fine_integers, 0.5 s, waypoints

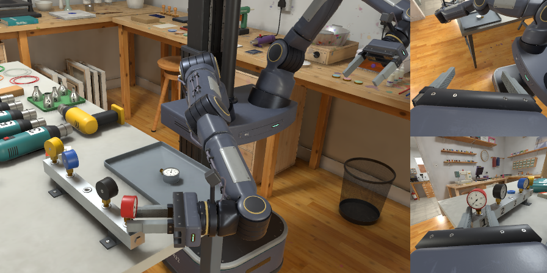R 507 -685 70, -53 -85 1, -85 53 0, 30. L 463 64 215, -14 -74 -66, -96 27 -11, 110. Camera 1061 -972 545, -70 56 -44, 61 79 5
50684,-68520,6974,7822,-14164,7893,3045,46281,6435,21525,14086,-19673,7603,11000

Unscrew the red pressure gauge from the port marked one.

50686,-68569,6977,7819,-14168,7900,1045,46292,6427,21515,14076,-19681,7621,11000
